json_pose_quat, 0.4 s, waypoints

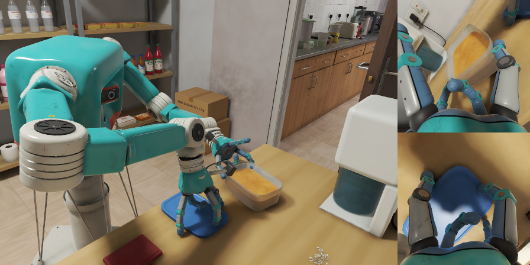R 436 -411 12, 21 -21 -95, -71 -71 0, 126, tips 0 -73 123, 43 0 123, 0 70 123, 17 0 79. L 561 -235 39, 51 -83 -23, -86 -52 -2, 91, tips 0 71 124, 99 0 106, 0 -33 124, 17 0 79. Camera 395 -970 504, 4 90 -43, 100 -2 4
{"right": {"position": [0.436, -0.411, 0.012], "rotation": [0.059, 0.913, -0.379, 0.138], "gripper": 0.126, "thumb": [0.000, -0.073, 0.123], "index": [0.043, 0.000, 0.123], "middle": [0.000, 0.070, 0.123], "ring": [0.017, 0.000, 0.079]}, "left": {"position": [0.561, -0.235, 0.039], "rotation": [0.299, 0.679, -0.390, 0.545], "gripper": 0.091, "thumb": [0.000, 0.071, 0.124], "index": [0.099, 0.000, 0.106], "middle": [0.000, -0.033, 0.124], "ring": [0.017, 0.000, 0.079]}}

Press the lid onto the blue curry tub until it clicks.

{"right": {"position": [0.437, -0.411, 0.012], "gripper": 0.097, "thumb": [0.000, -0.058, 0.123], "index": [0.036, 0.000, 0.123], "middle": [0.000, 0.061, 0.123], "ring": [0.017, 0.000, 0.080]}, "left": {"rotation": [0.298, 0.680, -0.390, 0.545], "gripper": 0.076, "thumb": [0.000, 0.066, 0.125], "middle": [0.000, -0.026, 0.123]}}
